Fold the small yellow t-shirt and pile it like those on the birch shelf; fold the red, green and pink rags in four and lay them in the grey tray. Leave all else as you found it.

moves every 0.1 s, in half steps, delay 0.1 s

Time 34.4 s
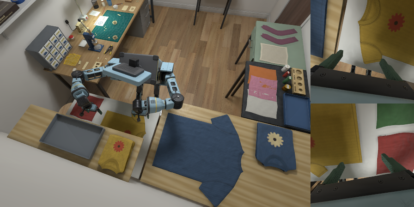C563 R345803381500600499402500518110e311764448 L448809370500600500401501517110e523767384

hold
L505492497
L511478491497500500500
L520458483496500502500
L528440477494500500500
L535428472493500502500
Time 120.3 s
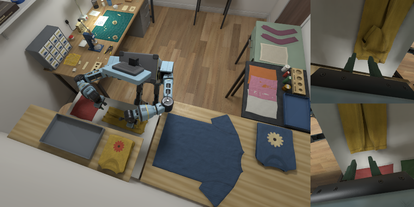C563 R356819401500600499470499405036e305786455 L433816353500600499529501596036e503774381

hold
hold
R500500500500504500500 L508494497500506500500
R501500499500512500500 L517486496500514500500
R503500497500520500500 L528476495500522500500
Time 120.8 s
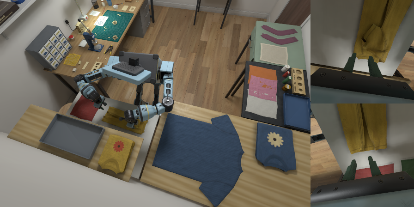C563 R356819401500600500468500405036e305786454 L434816353500600500532500595036e504774381

R504502496500528500500 L537470495500528500500
R504504496500532500500 L543464493500532500500
R504506496500534500503 L546462493500534500500
R504506496500534500500 L546462493500536500500
R504506496500534500500 L546462493501536499500e533478508
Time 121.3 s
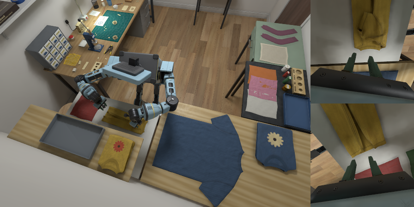C563 R357820400500600500440500420039e305787453 L446806352500600500560500580036e514770382

R504508496501534499500 L545462492500534500500e535464512
R504510496501534499500 L546462493500534500500e536466513
R504510496500534500500 L548462491500536500500e532472512
R502510494500534500503 L548462491500536500500e532468515
R502512494500534500500 L546462493500536500500e529470515
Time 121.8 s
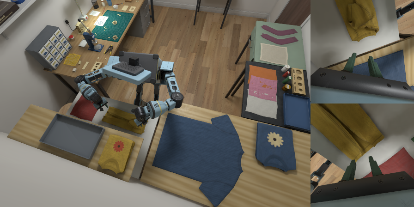C563 R358823398501600500418500443041e306787452 L459795350500600500583500556036e523762385

R502512494500534500500 L546460493500536500500e526480513
R504514496500534500500 L546462493499534499500
R504514496500534500500 L546462493500534500500
R504514496500534500500 L546462493500536500500e522478514
R502514494500534500503 L548462491500536500500e522472517
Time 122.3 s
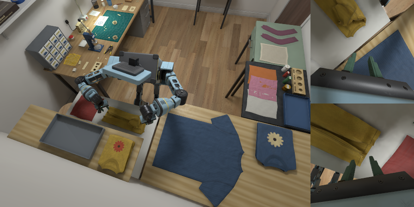C563 R359826397501600500405500469042e306788451 L470786348500600500596500529036e529759388

R502514494500534500500 L546462493499536499500e519478514
R504514496500534500500 L545462492500536500500
R504516496501534501500 L545462492500534500500
R504518496501534501500e502500494 L548460491500534500500
R504520496500534500500 L548462491499536499500e514480515
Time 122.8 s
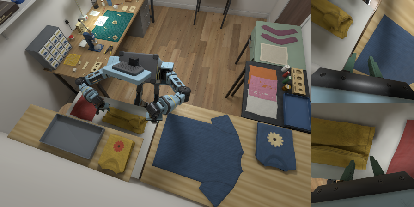C563 R360831396500600500400500504045e307790450 L484774346500600500600500492036e535753392

R502522494500534500500 L546464493499536499500e514468520
R503522497500532500500 L542464495501532499500e511468523
R503520497500526500500 L537470495501528499500e505472518
R501516496500520500500 L527478494500520500500e504480514
R501510499500512500500 L518484497500514500500e505486512
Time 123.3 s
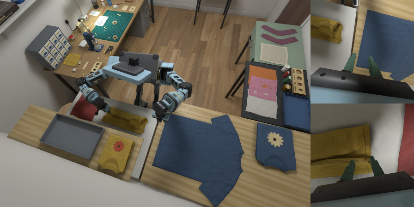C563 R360836394500600500405500530045e307791449 L494766345500600500594500466036e538746397

R500504500500506500500
R500502500 L503498500
hold
hold
R500516503
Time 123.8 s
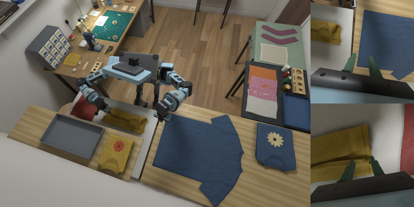C563 R361837394500600500406500533045e307792449 L496765345500600500593500463036e538745398

R500532503
R499536504
R500530503
R500518503
hold
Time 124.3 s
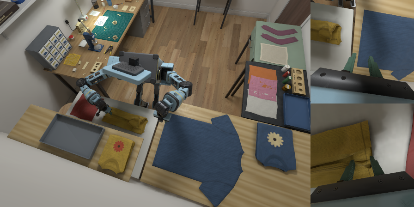C563 R361843395500600500406500533045e307794450 L495765345500600500593500463036e538745398

R500504500
hold
hold
R500504500500500500495
hold
R500504500500500500497
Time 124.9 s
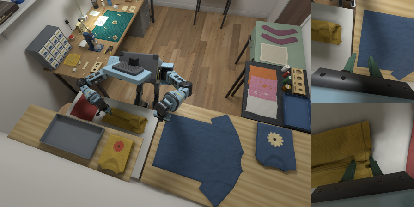C563 R361843395500600500406500533040e307794450 L495765345500600500593500463036e538745398

hold
R500504500500500500496
hold
R500504500500500500494
hold
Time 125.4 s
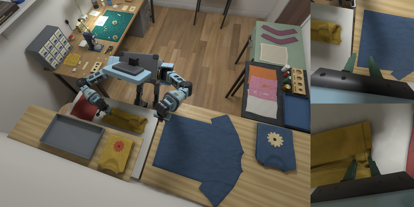C563 R361843395500600500406500533028e307794450 L495765345500600500593500463036e538745398

R500504500500500500494
hold
R499504501500500500497
hold
hold
